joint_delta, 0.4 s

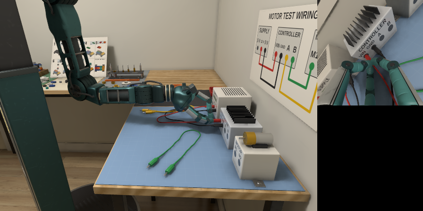R joints 63 -1 98 -102 16 -91, 346 -441 45, 42 -69 -59, -55 32 -77, 0, tips 0 -3 146, 9 5 151, -8 5 151. Torso joints 641. Base. Camera -211 -781 364, 63 68 -39, 72 -69 -3

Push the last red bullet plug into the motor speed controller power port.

R502494507497503503518t500486506i507504502m493504502 B500500500
